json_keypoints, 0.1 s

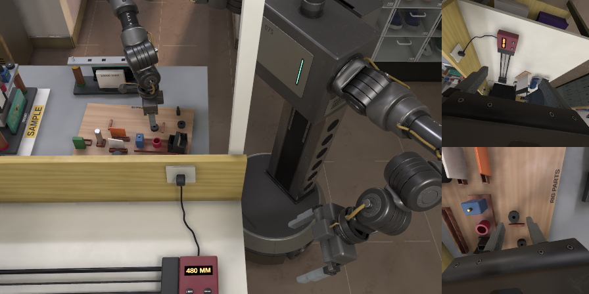R 434 -269 76, 0 -1 -100, -49 -87 1, 46. L 499 455 383, 47 -33 -82, 57 82 0, 110. Base. Camera 867 605 1226, -38 -44 -81, -79 61 4
{"right": {"points": [434.6, -268.4, 196.0, 450.6, -240.6, 75.8, 418.2, -298.0, 76.3]}, "left": {"points": [442.6, 494.6, 481.0, 536.0, 508.0, 382.4, 461.4, 401.6, 382.8]}, "base": [0.0, 0.0, 0.000]}

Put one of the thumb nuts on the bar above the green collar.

{"right": {"points": [434.2, -265.5, 182.1, 449.8, -236.4, 62.1, 417.6, -294.0, 62.1]}, "left": {"points": [442.1, 494.0, 481.6, 535.6, 507.4, 383.2, 460.9, 401.1, 383.5]}}
